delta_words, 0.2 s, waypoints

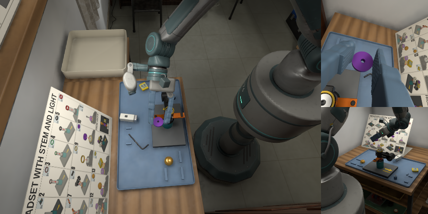R -4 596 273, -7 57 -82, -100 -8 4, 34. Camera 801, 3 88 48, 100 -3 0

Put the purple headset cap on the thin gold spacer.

R right 22 up 11 away 47 cw 3 tipright 1 close 11
